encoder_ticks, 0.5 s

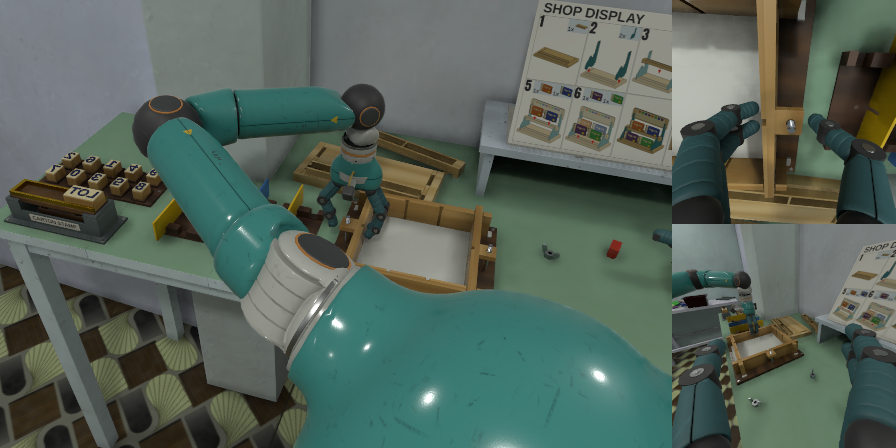R joints 36 46 19 124 108 -64 61, 456 -165 247, 35 93 -7, 94 -35 -1, 126, tips 0 -75 146, 12 74 147, -12 74 147. L joints 86 88 -61 114 -83 87 146, 445 318 60, -2 0 -100, -15 99 0, 53, tips 0 36 145, 12 -35 147, -12 -35 147. Torso joints 420. Base. Camera -292 57 691, 72 29 -63, 40 -91 5
2463,2569,2265,3456,3274,1323,2745,126,0,-75,146,12,74,147,-12,74,147,3029,3051,1358,3349,1101,3042,3712,53,0,36,145,12,-35,147,-12,-35,147,420,0,0,2048

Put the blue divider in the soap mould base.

2463,2569,2265,3456,3274,1323,2745,126,0,-75,146,12,74,147,-12,74,147,3048,3058,1372,3345,1122,3068,3707,55,0,37,146,12,-36,147,-12,-36,147,420,0,0,2048
